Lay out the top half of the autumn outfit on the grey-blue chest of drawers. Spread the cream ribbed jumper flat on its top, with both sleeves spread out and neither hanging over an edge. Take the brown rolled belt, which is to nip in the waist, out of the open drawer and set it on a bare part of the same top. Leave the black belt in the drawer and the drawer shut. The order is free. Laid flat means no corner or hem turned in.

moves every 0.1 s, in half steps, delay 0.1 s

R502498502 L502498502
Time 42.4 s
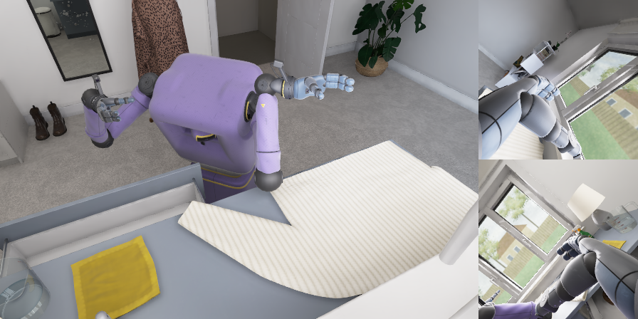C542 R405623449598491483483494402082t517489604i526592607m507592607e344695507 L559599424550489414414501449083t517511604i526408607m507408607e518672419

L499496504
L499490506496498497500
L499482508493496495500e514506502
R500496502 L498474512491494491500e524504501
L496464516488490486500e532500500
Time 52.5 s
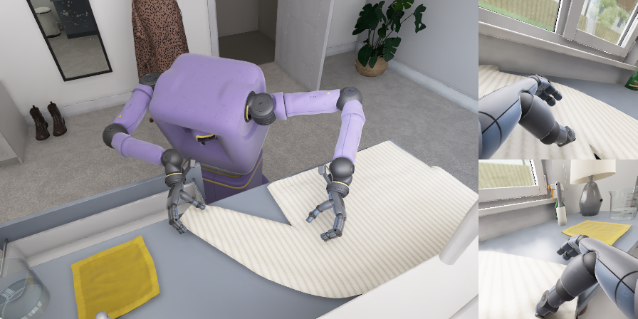C542 R458686389564564458449494414082t518489604i526592607m507592607e379666470 L551683375428556459455507589055t517495606i526424607m507424607e594644484

R500502502500500502500
R500502502t497501500
hold
Rt496501500
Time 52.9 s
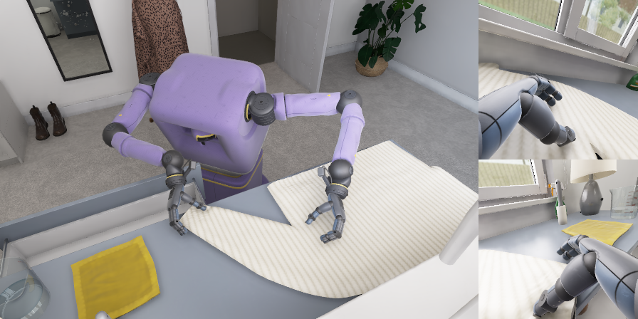C542 R458686389564564458449494414082t519488604i526592607m507592607e379665470 L551684374428556459454507589055t517495606i526424607m507424607e594645483

hold
Rt495502500 L500496500
hold
Rt494502500
hold
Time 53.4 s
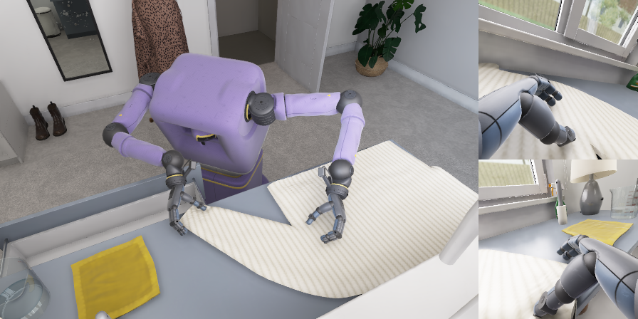C542 R458686389564564458449494414082t518488604i526592607m507592607e379665470 L551684374428556459454507589055t517495606i526424607m507424607e594644483

Rt494503501
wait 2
Rt494503500 L500500502
L500504502
Rt494503500 L498504502
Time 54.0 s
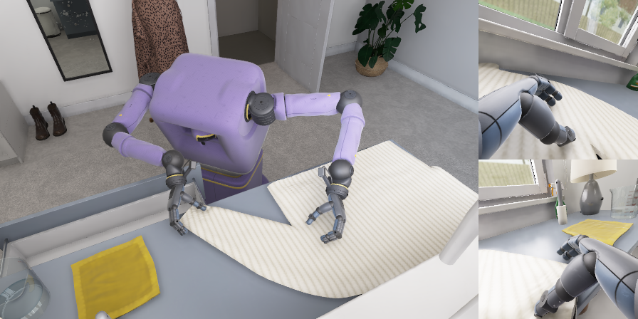C542 R458686389564564458449494414082t518489604i526592607m507592607e379665470 L551684374428556459454507589055t517495606i526424607m507424607e594645483

hold
Rt494503500
Rt493503500
hold
L499500504
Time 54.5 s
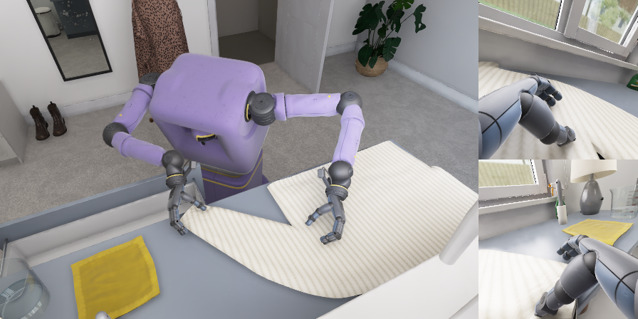C542 R458686389564564458449494414082t517489604i526592607m507592607e379665470 L551685374428556459454507589055t517495606i526424607m507424607e594646483

Rt493503499 L499504504
Rt493504499 L500504502
hold
Rt492505500
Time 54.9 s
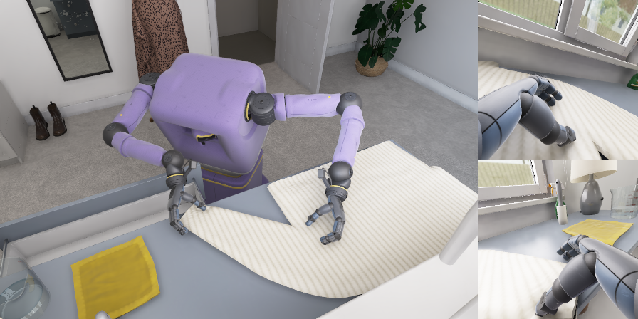C542 R458686389564564458449494414082t517490603i526592607m507592607e380665470 L551686374428556458454508589055t517495606i526424607m507424607e594646483

Rt493505500
Rt496505500
Rt499510503i500495500m500495500 L498502502t499501500
R496506501t500509503e500498500 L498506502
Rt500508502i500495500m500495500e500492498 L500508502
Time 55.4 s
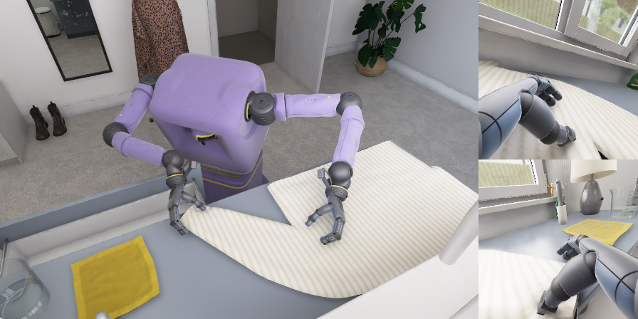C542 R458686389564564458449494414081t518493604i526590607m507590607e379665470 L551686374428556458454508589055t517495606i526424606m507424606e594647483

R498506502t498505501i500495500m500495500e500490498 L500510502
R498506500i500495500m500495500e502494498 L500510502502500500500t498501500
Rt495505500i500495500m500495500e502498500
Rt495505500i500495500m500495500
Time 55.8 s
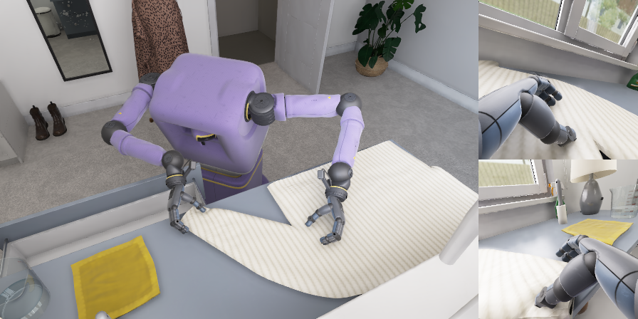C542 R458687389564564458450494414071t522496606i526583607m507583607e379662470 L551686374428555458455508589055t518495606i526424606m507424606e595647483

Rt495506500i500495500m500495500
R500506500498502502500t495506500i500495500m500495500 Lt497501499
Rt495507500i500495500m500495500
Rt495507500i500495500m500495500
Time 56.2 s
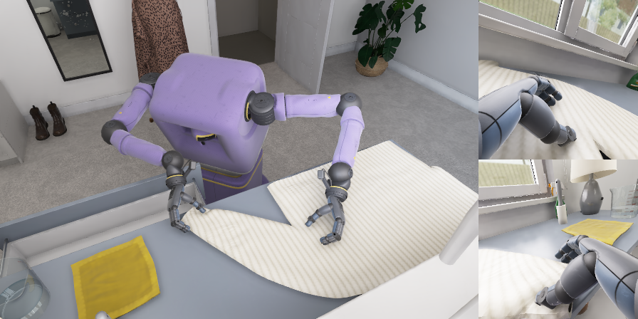C542 R458687389564564457449494414063t522499605i526578607m507578607e379663470 L551686374428555458455508589055t518495606i526424606m507424606e595647483

Rt495507500i500495500m500495500 Lt496501500
R498506502t494507500i500495500m500495500
Rt495507500i500495500m500495500
Rt495507500i500495500m500495500
Rt495507500i500495500m500495500
Rt495507500i500495500m500495500 Lt496500500
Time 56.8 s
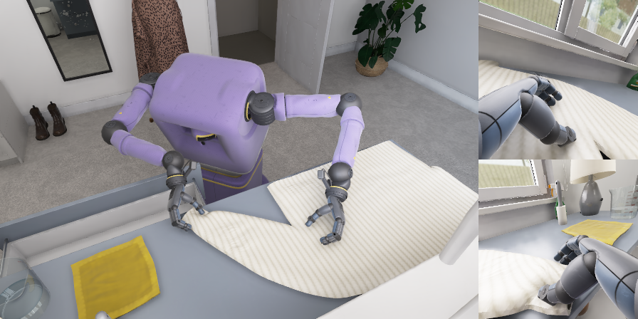C542 R458686389564564457449493414049t522506605i526571607m507571607e379663470 L551686374428555458454508589055t518495606i526424606m507424606e595647483

Ri500495500m500495500
Rt495501500i500495500m500495500
Ri500495500m500495500 Lt495501499
Ri500495500m500495500
Ri500494499m500494499
Lt495500500
Ri500494499m500494499
Ri500495500m500495500
Ri500495500m500495500
Ri500495500m500495500
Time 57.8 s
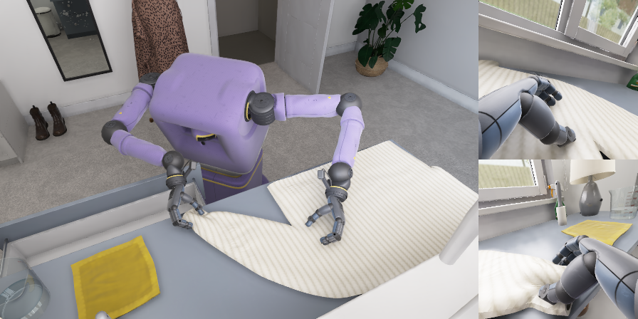C542 R458686389564564457449493414042t522505605i526563607m507563607e379663470 L551686374428555458454508589055t517495606i526424606m507424606e595647483

Ri500495500m500495500 L498510502m500501501
Ri500494500m500494500
hold
Ri500493499m500493499
Ri500493499m500493499
Ri500493499m500493499
R500502500i500493499m500493499 L496510501
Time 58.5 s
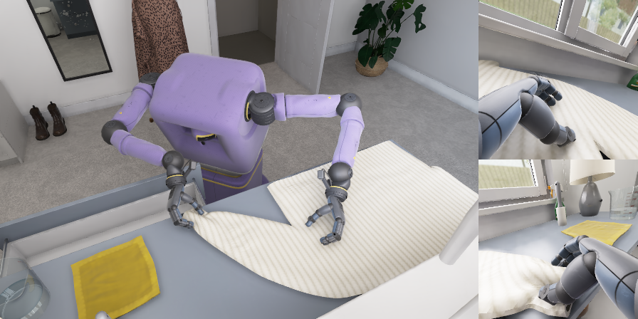C542 R458686389564564456449492414038t521505605i526559607m507559607e379663470 L551686374428555458454508589055t517495606i526424607m507424607e595648483

R497492495i500493499m500493499 L494510499
R491474489i500493499m500493499 L488510498m500501500
R488456484i500494499m500494499 L484508496
R486446482i500495500m500495500 L482510496
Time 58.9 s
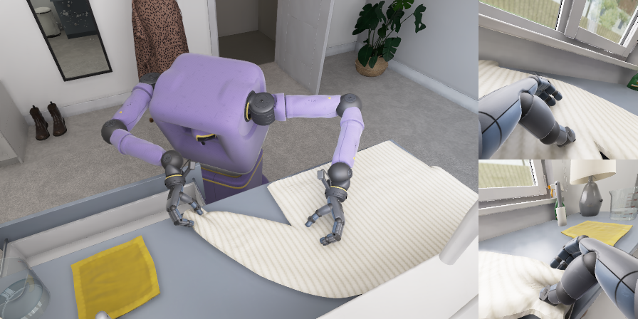C542 R457683387563564457449493414030t518506605i526552607m507552607e380659470 L550686374428555458454508588055t516495606i526424607m507424607e595649482

R486448482i500495500m500495500 L480510495
R488458484i500496500m500496500 L482510498
R493472489i500495500m500495500 L486510498t497500499
R497484495i500495500m500495500
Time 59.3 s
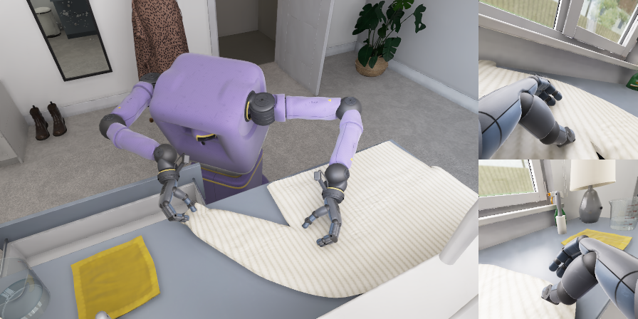C542 R455674383563564457449493414023t517507605i526546606m507546606e380654470 L548686373428555458454508588055t516495606i526424606m507424606e595651481

Rt500511500i500497499m500499500
Rt501524497i500490494m500495497 Lt497500500
Rt500511500i500501500m500501500
R498498502t500507500
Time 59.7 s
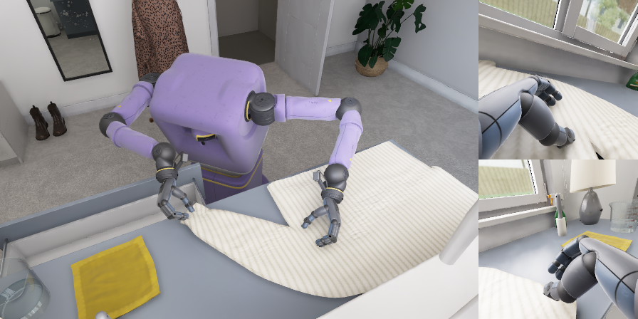C542 R454672383563564457449493414003t517521605i526540604m507540604e380654470 L548686373428555458454508588055t516495605i526424606m507424606e595651481

Rt499503501 Lt498500500
R498500502t500505501i500502501m500502501
R498500502t500506500
Rt500506500
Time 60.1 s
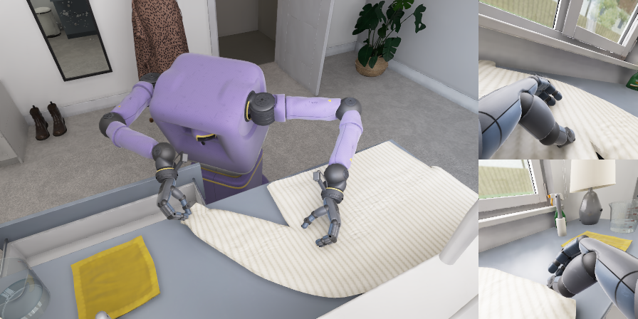C542 R454673383563564457449493414002t517526606i526543606m507543606e380654470 L548686373428555458454508588055t516495605i526424606m507424606e595651481

Rt500506500 Lt498500501
Rt500505500
Rt500505500
R494496497t500505500 L488510498t498501500
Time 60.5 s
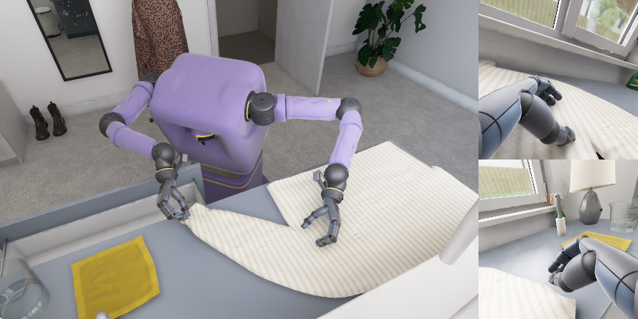C542 R454673383563564457449493414000t517532606i526544606m507544606e380654470 L548686373428555458454508588055t517495606i526424606m507424606e595651481

R483492490t501512496i500492496m500496498 L478510495t499502500i500501500
R469486477t502523489i500485491m500492496 L463510487t500496500i500505500m500503500
R454482467t503525487i500483490m500491495 L444510480t500489500i500509500m500505500
R443480460t502518492i500488493m500494497 L429510474t500485499i500511499m500506500
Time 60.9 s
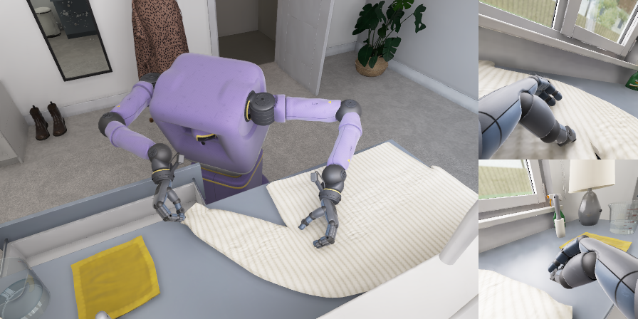C542 R450671379563564457449493414000t517537605i526542606m507542606e379653470 L544686370428555457454508588052t518494606i526426606m507426606e594654477

R435480461498504498500t501509496i500493496m500497498 L416510468t500490499m500505500
R430486466497508495500t500501499i500499499m500501500 L408510465504502501500i500508499m500505500
R427494472495512495500t499498500i500501500 L404510462t499498499i500507500m500504500
R424500477493516495500t500499499m500501500 L404510462t499500500m500503501
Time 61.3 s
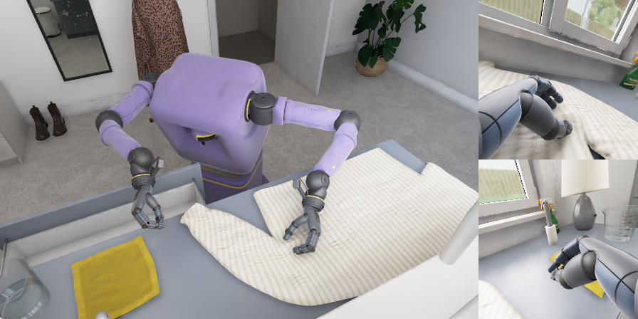C542 R436668370563562454446493416000t517536605i526543606m507543606e376653471 L527686363428556458454508588033t518483605i526434606m507434606e589657463

R422500479493518493500 L404510464t499501500i500503501m500502501
R424500479493518493500i500499500 L406510465
R424500479493516495500 L406510465m500501500
R424500479493516495500 L406510463m500501500
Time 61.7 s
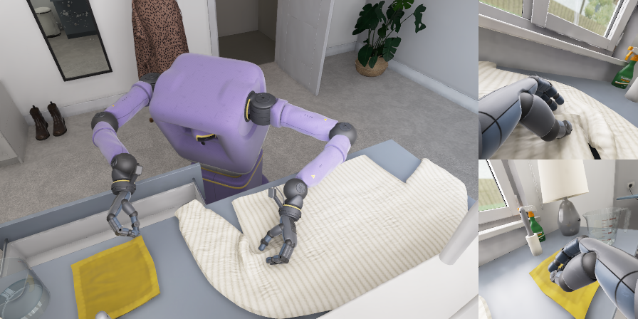C542 R420668365559557443435491424000t517535604i526543606m507543606e371655473 L509686355428555458454508588031t517484605i526437606m507437606e580659448

R422500479491518493500 L406510465
R424500479491518493500 L410510467t499500500
R424500479493518495500 L419510471
R428506480495516495500t499501500 L435510477
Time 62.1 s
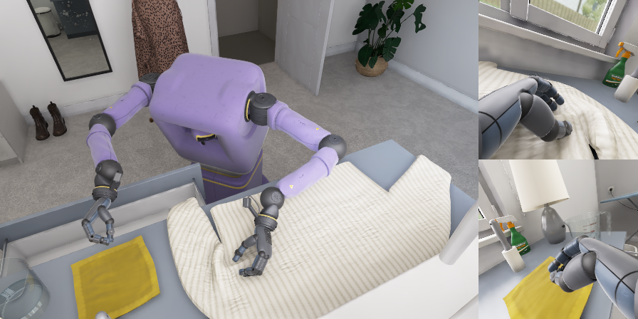C542 R403668359554551433426491434000t517534604i526543606m507543606e368658474 L491686347428555458454508589031t517484605i526437606m507437606e568661435

R438520479495512495500i500499500 L452510483
R450534479496508497500t499502500 L467510491
R466542481 L482510498
R480542485i500498500
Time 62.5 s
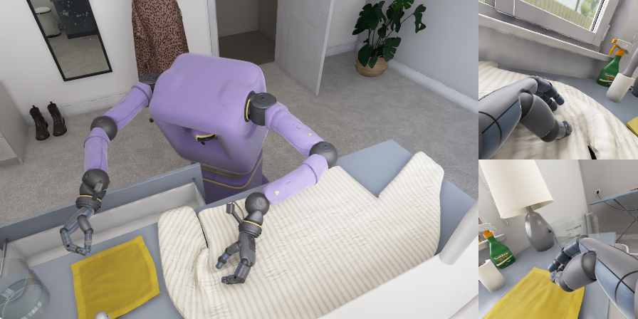C542 R390674354549547427420491440000t516535604i526543606m507543606e371661473 L483686344428555458454508588032t517484605i526437606m507437606e562662431

R487538490
R491534493
R495528495i500498499
R498520498
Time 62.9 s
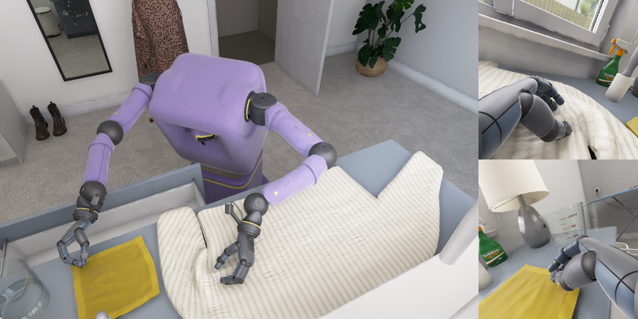C542 R388682350549547427421491440000t516535605i526543606m507543606e376665471 L483686344428555458454508588032t517484605i526437606m507437606e562662431

R498510502
hold
hold
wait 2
R501496508
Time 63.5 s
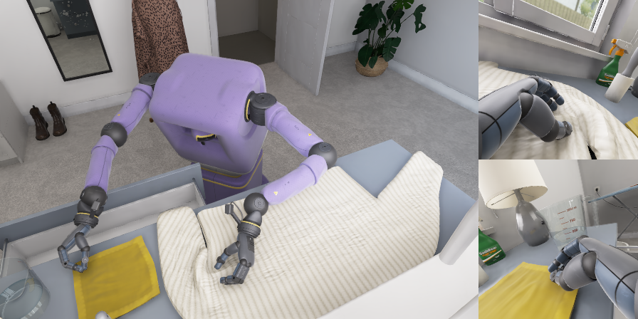C542 R388684350549547427421491440000t516535605i526543606m507543606e378665471 L483686344428555458454508588032t517484605i526437606m507437606e562662431

R503496510
hold
hold
R499498506
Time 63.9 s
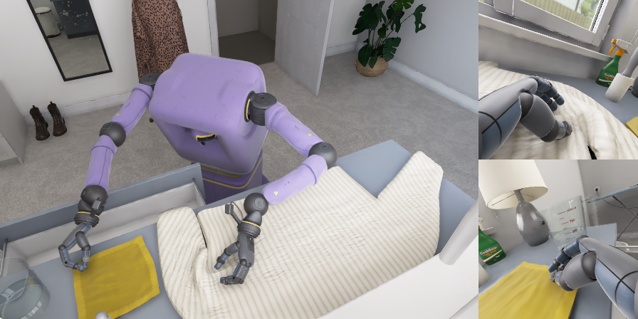C542 R388684350549547427421491440000t516535605i526543606m507543606e376665471 L483686344428555458454508588032t517484605i526437606m507437606e562662431

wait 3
Rt499497501i500503501m500505502
Rt499484501i500517502m500516502
Rt499473501i500524501m500525501
Rt500473500i500525500m500526500
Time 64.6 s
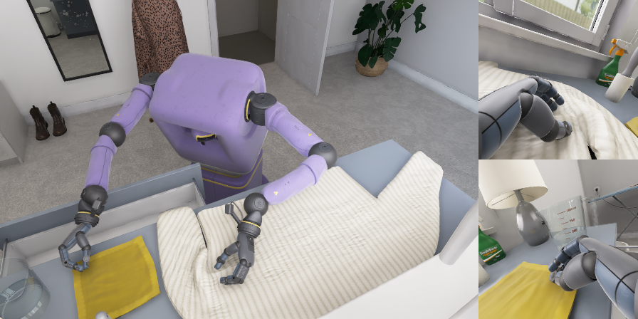C542 R388684350549548427420491440009t516527606i526552608m507552608e376665471 L483686344428555458454508588032t517484605i526437606m507437606e562662431

Ri500518499
Ri500510499m500510499
Rt501497500
hold
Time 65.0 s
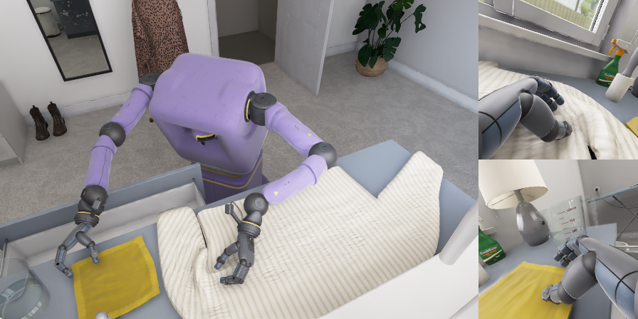C542 R388684350549547427420491440053t516505606i526574607m507574607e376665471 L483686344428555458454508588032t517484605i526437606m507437606e562662431

hold
hold
L494500503
R499496506 L494486503e493488495
R501490508 L496460501
